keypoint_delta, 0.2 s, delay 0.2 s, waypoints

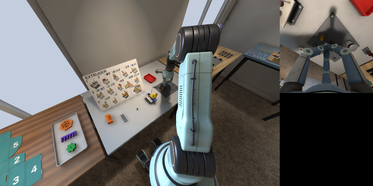R 224 587 586, 1 100 1, 65 -1 76, 3, tips 0 -8 147, 8 5 146, -9 6 147. Base. Head -36 51. Camera 1463, 0 78 63, 100 0 0

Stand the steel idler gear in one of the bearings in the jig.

R404462435506499497497500492t500507496i492495495m511493494 B500500500 E501500
